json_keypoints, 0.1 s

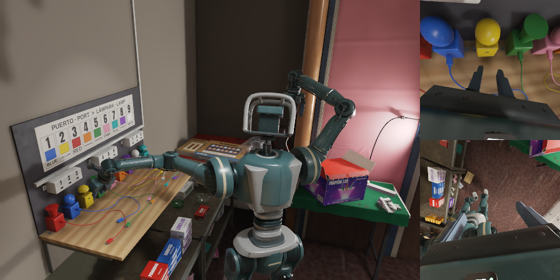R 303 -285 415, 0 0 -100, 0 -100 0, 110. L 341 737 90, 43 35 -83, 64 -77 0, 30. Base. Camera -984 572 827, 89 -28 -35, -30 -96 0
{"right": {"points": [303.2, -285.3, 534.7, 303.5, -220.4, 414.7, 303.3, -350.4, 414.8]}, "left": {"points": [289.4, 695.1, 189.6, 356.8, 718.0, 89.8, 325.2, 756.5, 89.7]}, "base": [0.0, 0.0, 0.000]}

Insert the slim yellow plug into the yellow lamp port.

{"right": {"points": [303.0, -285.6, 534.8, 303.4, -220.6, 414.8, 303.1, -350.6, 414.7]}, "left": {"points": [320.8, 661.4, 185.6, 391.3, 671.9, 85.9, 366.7, 715.3, 85.6]}, "base": [0.0, -0.1, 0.000]}
